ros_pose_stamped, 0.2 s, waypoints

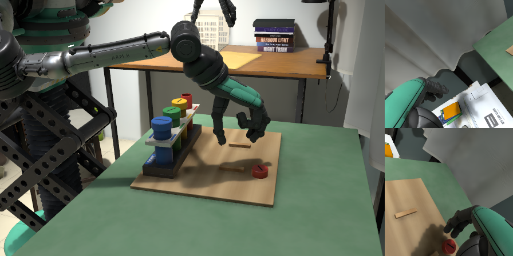R 644 -290 81, -1 0 -100, 85 52 -1, 46, tips 15 16 124, 23 77 125, 6 77 125, -10 41 66, -21 39 60. L 494 153 241, 0 0 -100, -100 0 0, 96, tips 15 12 123, 21 -106 124, 4 -106 125, -13 -107 122, -28 -104 102. Camera 736 -928 378, -25 88 -40, 96 26 -3
right_pose: {position: {x: 0.6442, y: -0.2903, z: 0.0813}, orientation: {x: -0.488, y: -0.873, z: 0.001, w: 0.005}}
right_gripper: {position: 0.0462}
right_thumb: {thumb_x: 0.0150, thumb_y: 0.0158, thumb_z: 0.1241}
right_index: {index_x: 0.0234, index_y: 0.0771, index_z: 0.1250}
right_middle: {middle_x: 0.0058, middle_y: 0.0770, middle_z: 0.1246}
right_ring: {ring_x: -0.0099, ring_y: 0.0406, ring_z: 0.0658}
right_little: {little_x: -0.0210, little_y: 0.0394, little_z: 0.0595}
left_pose: {position: {x: 0.4942, y: 0.1533, z: 0.2406}, orientation: {x: -0.707, y: 0.707, z: 0.000, w: 0.000}}
left_gripper: {position: 0.0960}
left_thumb: {thumb_x: 0.0151, thumb_y: 0.0120, thumb_z: 0.1231}
left_index: {index_x: 0.0211, index_y: -0.1057, index_z: 0.1242}
left_middle: {middle_x: 0.0040, middle_y: -0.1062, middle_z: 0.1253}
left_ring: {ring_x: -0.0125, ring_y: -0.1068, ring_z: 0.1216}
left_little: {little_x: -0.0281, little_y: -0.1044, little_z: 0.1022}

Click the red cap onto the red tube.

right_pose: {position: {x: 0.6742, y: -0.2966, z: 0.0572}, orientation: {x: -0.488, y: -0.873, z: 0.003, w: -0.001}}
right_gripper: {position: 0.0460}
right_thumb: {thumb_x: 0.0151, thumb_y: 0.0160, thumb_z: 0.1241}
right_index: {index_x: 0.0238, index_y: 0.0767, index_z: 0.1250}
right_middle: {middle_x: 0.0057, middle_y: 0.0775, middle_z: 0.1246}
right_ring: {ring_x: -0.0099, ring_y: 0.0406, ring_z: 0.0650}
right_little: {little_x: -0.0211, little_y: 0.0395, little_z: 0.0591}
left_pose: {position: {x: 0.4945, y: 0.1535, z: 0.2404}, orientation: {x: -0.707, y: 0.707, z: 0.000, w: 0.000}}
